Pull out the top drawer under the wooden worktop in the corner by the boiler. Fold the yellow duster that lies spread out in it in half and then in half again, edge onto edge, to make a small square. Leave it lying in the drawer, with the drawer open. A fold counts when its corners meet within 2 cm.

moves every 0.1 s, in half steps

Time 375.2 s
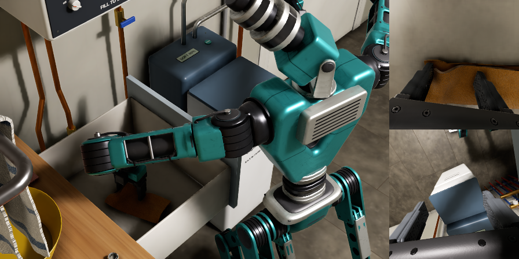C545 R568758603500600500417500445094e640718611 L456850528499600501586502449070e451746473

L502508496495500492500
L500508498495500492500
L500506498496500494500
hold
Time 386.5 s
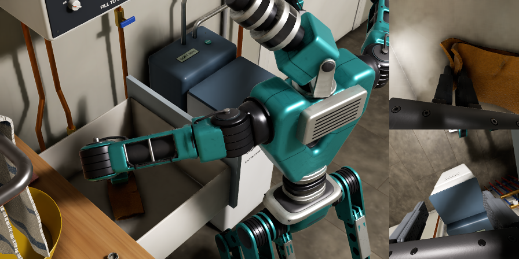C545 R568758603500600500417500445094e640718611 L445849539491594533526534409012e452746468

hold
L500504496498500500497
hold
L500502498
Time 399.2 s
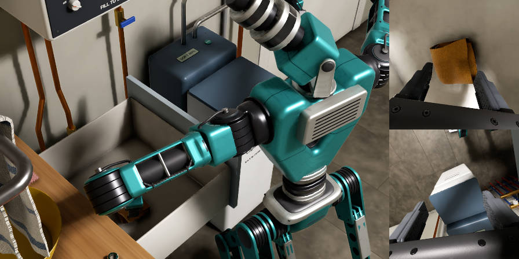C545 R568758603500600500417500445094e640718611 L460834508490593536520537409076e461733436

L525478516477484488500
L531488520475480486505
L533494522475480488500
L533496520475482490500
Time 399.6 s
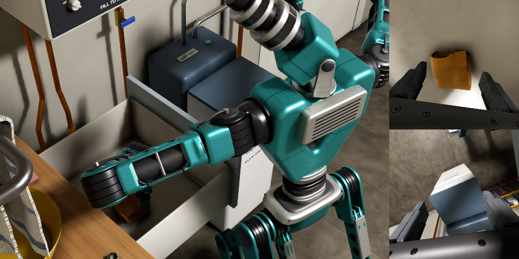C545 R568758603500600500417500445094e640718611 L466831512495598517535518408090e457736443

L525496516480486493500
L515498509488490495500
L506498504
hold
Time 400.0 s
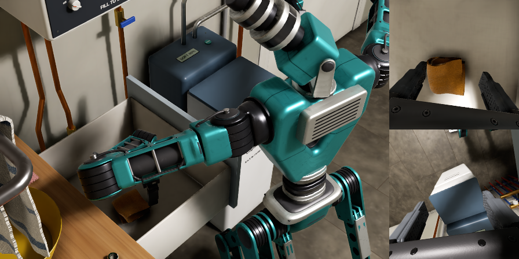C545 R568758603500600500417500445094e640718611 L470830515498600507543507410090e455739450

L500500500500500498500
hold
hold
L497498492504502502500
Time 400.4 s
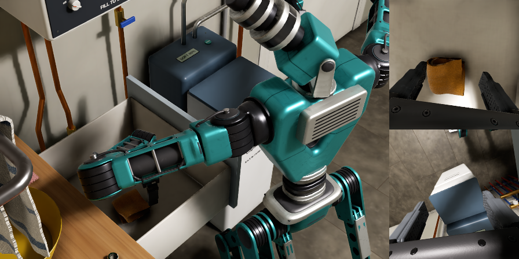C545 R568758603500600500417500445094e640718611 L470830515499600507543506410090e455738450

L493494481508506505500
L490490467512510505500
L487488459516514507500
L485486455518516507500
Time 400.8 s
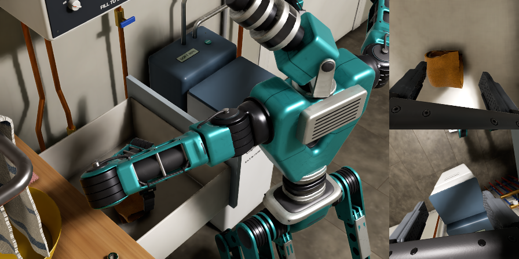C545 R568758603500600500417500445094e640718611 L468828508495599516536516408090e459734439

L487484455516516507500
Re502500500 L490488465512512507500e538478448
L494492478508508505500
L497496490
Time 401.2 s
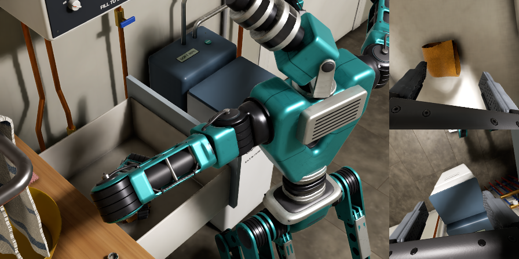C545 R568758603500600500417500445094e640718611 L466825501493596526526527407090e467729428

L498500496502500500500
hold
hold
L502490506498500498500
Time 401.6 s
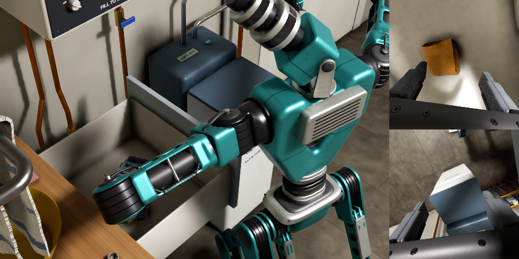C545 R568758603500600500417500445094e640718611 L465825500492596527526528407090e468728427

L503478514494500498500
L506460526492500497500
L508444537490500497500
L509436541486500497500
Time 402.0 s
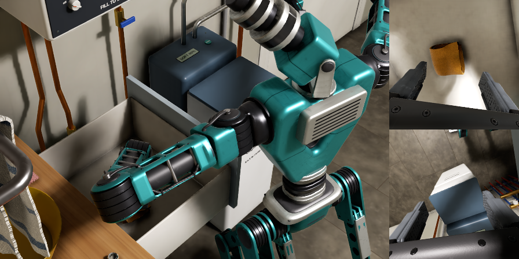C545 R568758603500600500417500445094e640718611 L467817505494598521526522406090e466729429

L509434545486500495500
L509436543486500495500
L507440539488500497500
L506456528492500497500
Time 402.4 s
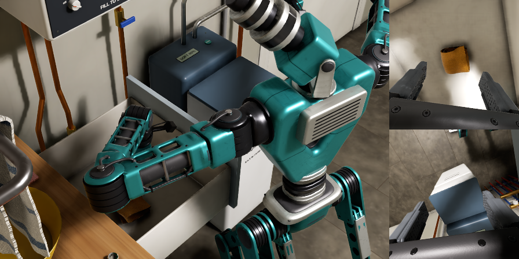C545 R568758603500600500417500445094e640718611 L469802515497599511527511404090e460731438

L503474518494500498500
L501488510
hold
hold
